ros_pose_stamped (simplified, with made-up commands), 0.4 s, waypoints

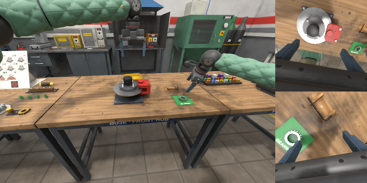R 723 -420 85, 38 12 -92, 84 -45 29, 110. L 751 -49 287, 0 0 -100, 0 -100 0, 110. Base. Head -6 31. Camera 151 -13 407, 85 -8 -53, -10 -99 0
right_pose: {position: {x: 0.7231, y: -0.4203, z: 0.0852}, orientation: {x: 0.829, y: 0.521, z: 0.197, w: 0.052}}
right_gripper: {position: 0.1100}
left_pose: {position: {x: 0.7511, y: -0.0493, z: 0.2872}, orientation: {x: -1.000, y: 0.000, z: 0.001, w: 0.001}}
left_gripper: {position: 0.1100}
base: {forward: 0.0000, left: 0.0000, turn_left: 0.000}
head: {pan: -0.101, tilt: 0.545}

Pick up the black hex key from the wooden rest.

right_pose: {position: {x: 0.7630, y: -0.3522, z: 0.1154}, orientation: {x: 0.699, y: 0.667, z: 0.180, w: 0.185}}
left_pose: {position: {x: 0.7512, y: -0.0491, z: 0.2873}, orientation: {x: -1.000, y: 0.000, z: 0.001, w: 0.000}}
base: {forward: -0.0001, left: -0.0002, turn_left: 0.000}
